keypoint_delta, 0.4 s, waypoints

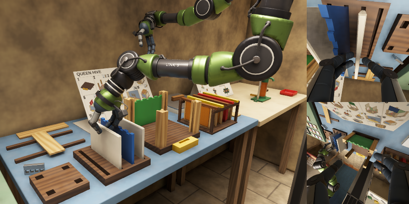R -34 86 1195, 3 82 -57, 49 48 72, 75, tips 0 -46 146, 12 46 147, -12 46 147. L -154 318 721, -19 94 29, -74 6 -67, 18, tips 0 18 145, 12 -17 147, -12 -17 147. Base. Camera 455, 1 29 96, 100 -3 0

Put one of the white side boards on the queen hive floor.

R500500500498498497502502503t500500500i500501500m500501500 L500506500506499505495500494t500495500i500505500m500505500 B500500500
